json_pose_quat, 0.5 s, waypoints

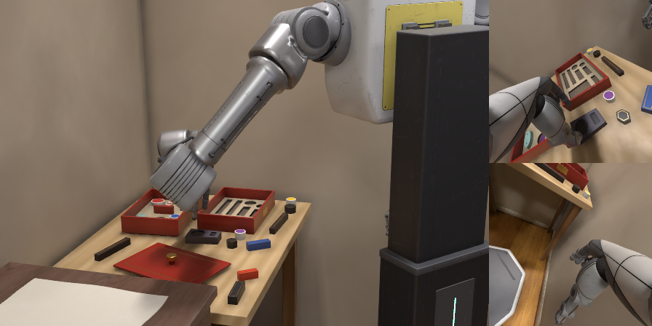R 224 -245 766, -12 -6 -99, 93 35 -13, 104, tips 9 -10 133, 25 112 135, 7 113 135, -11 113 131. L 423 314 889, -1 -2 -100, -72 69 -1, 39, tips 12 -13 134, 16 -88 136, 7 -47 80, -11 -43 71. Base. Camera -1107 1040 1519, 83 -47 -29, -50 -87 -2
{"right": {"position": [0.224, -0.245, 0.766], "rotation": [0.034, -0.567, -0.821, 0.058], "gripper": 0.104, "thumb": [0.009, -0.010, 0.133], "index": [0.025, 0.112, 0.135], "middle": [0.007, 0.113, 0.135], "ring": [-0.011, 0.113, 0.131]}, "left": {"position": [0.423, 0.314, 0.889], "rotation": [0.010, 0.392, -0.920, 0.008], "gripper": 0.039, "thumb": [0.012, -0.013, 0.134], "index": [0.016, -0.088, 0.136], "middle": [0.007, -0.047, 0.080], "ring": [-0.011, -0.043, 0.071]}, "base": [0.000, 0.000, 0.000]}

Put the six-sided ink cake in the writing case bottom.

{"right": {"rotation": [0.035, -0.567, -0.821, 0.058]}, "left": {"position": [0.341, 0.267, 0.861], "rotation": [-0.003, 0.378, -0.926, 0.015], "gripper": 0.038, "thumb": [0.012, -0.012, 0.134], "index": [0.016, -0.089, 0.136], "ring": [-0.011, -0.044, 0.071]}}
